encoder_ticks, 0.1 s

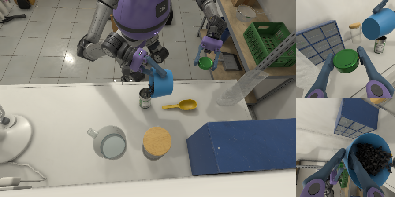R joints 5 49 29 116 -110 58 77, 524 -470 250, 94 24 -23, -21 -10 -97, 3. L joints 65 -11 -57 58 -108 30 -23, 608 -263 200, 37 -91 -21, -93 -38 0, 63. Torso joints 160. Camera 696 -781 742, -26 37 -89, 75 66 5
2106,2601,2382,3362,801,2705,2925,3,2790,1919,1401,2710,815,2384,1782,63,160

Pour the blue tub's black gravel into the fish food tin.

2106,2600,2383,3364,800,2705,2927,0,2790,1919,1400,2711,814,2384,1783,54,160
